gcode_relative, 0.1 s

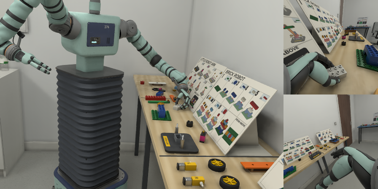R 313 -433 265, 20 82 -54, 97 -24 0, 81, tips 13 -10 103, 18 89 104, 3 90 105. L 486 266 18, 0 -68 -73, -100 0 0, 28, tips 13 -17 105, 17 -56 106, 4 -57 105. Base. Camera 1273 -865 464, -67 69 -28, 70 71 7

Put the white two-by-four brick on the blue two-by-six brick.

T2 G91 G1 X0.3 Y-0.2 Z13.3 A0.0 B0.0 C1.2 S12.8
